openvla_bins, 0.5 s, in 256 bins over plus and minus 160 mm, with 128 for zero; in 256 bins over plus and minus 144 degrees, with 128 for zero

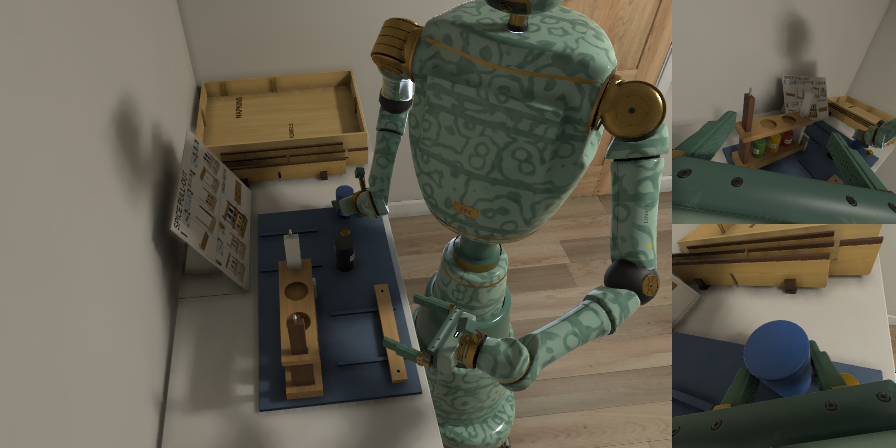R 24 -72 1774, -39 -8 92, 87 -37 33, 53. L 132 185 1121, -83 -28 48, 55 -59 59, 110. Base. Camera 1250, -3 -71 -70

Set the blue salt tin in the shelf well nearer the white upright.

128 119 119 128 128 128 99 128 128 128 128 128 128 255 128 128 128
